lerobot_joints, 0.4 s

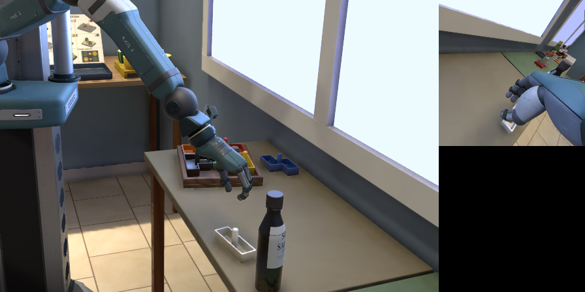R joints -63 53 86 2 25, 350 622 114, -19 20 -96, 73 68 0, 27, tips 15 26 124, 24 68 125, 6 68 126. Torso joints 633. Base. Camera 1472 465 647, -93 10 -35, 9 100 4
{"j1.pos": -62.7, "j2.pos": 52.7, "j3.pos": 86.0, "j4.pos": 1.7, "j5.pos": 25.3, "grip.pos": 28, "thumb_x.pos": 14.6, "thumb_y.pos": 26.1, "thumb_z.pos": 123.8, "index_x.pos": 23.8, "index_y.pos": 67.7, "index_z.pos": 125.3, "middle_x.pos": 6.5, "middle_y.pos": 67.7, "middle_z.pos": 125.5, "t1.pos": 633.0, "forward.pos": 0.0, "left.pos": 0.0, "turn_left.pos": 0.0}

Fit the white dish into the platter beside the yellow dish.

{"j1.pos": -57.5, "j2.pos": 58.9, "j3.pos": 77.8, "j4.pos": 3.6, "j5.pos": 24.9, "grip.pos": 28, "thumb_x.pos": 14.7, "thumb_y.pos": 26.6, "thumb_z.pos": 123.9, "index_x.pos": 23.8, "index_y.pos": 67.8, "index_z.pos": 125.3, "middle_x.pos": 6.5, "middle_y.pos": 67.7, "middle_z.pos": 125.5, "t1.pos": 633.0, "forward.pos": -0.1, "left.pos": 0.0, "turn_left.pos": 0.0}
